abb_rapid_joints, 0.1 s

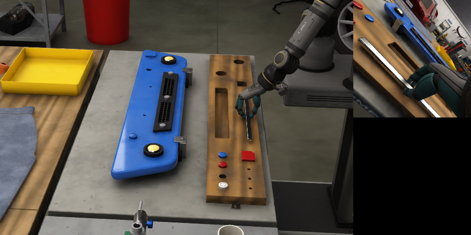R joints -109 32 -48 133 -49 15 115, 301 273 16, 0 0 -100, 100 -1 0, 12, tips 12 26 105, 18 51 105, 3 51 105. Torso joints 526. Base. Camera 453 1943 969, 4 -86 -50, -100 -6 2
MoveAbsJ [-108.6,32.1,-47.7,132.7,-48.7,14.8,115.4], vmax, fine, tool0;
g_MoveTo 11.9;
Set_thumb [12.5,26.3,104.6];
Set_index [18.1,50.6,105.2];
Set_middle [3.0,50.9,105.5];
Set_torso [526.3];
Set_base [0.0,0.0,0.0];

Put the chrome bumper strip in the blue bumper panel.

MoveAbsJ [-107.9,22.9,-48.8,132.8,-49.1,21.2,109.1], vmax, fine, tool0;
g_MoveTo 0.0;
Set_thumb [13.3,35.8,101.9];
Set_index [17.4,45.0,103.5];
Set_middle [3.1,46.7,104.1];
Set_base [0.0,-0.1,0.0];
